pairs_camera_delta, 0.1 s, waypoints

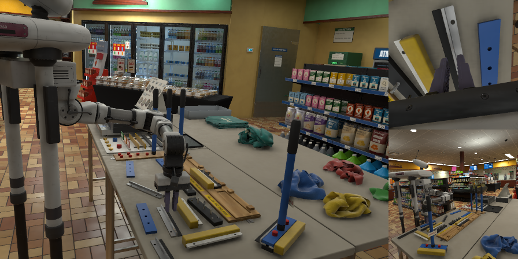R -80 267 1064, -7 97 24, -93 2 -36, 14. Base. Camera 583, 6 -97 -24

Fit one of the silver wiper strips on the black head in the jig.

position x=-3 y=+35 z=+9 rotation rx=+0.3 ry=-0.2 rz=+0.4 | base forward=+0 left=+1 turn_left=+0.0
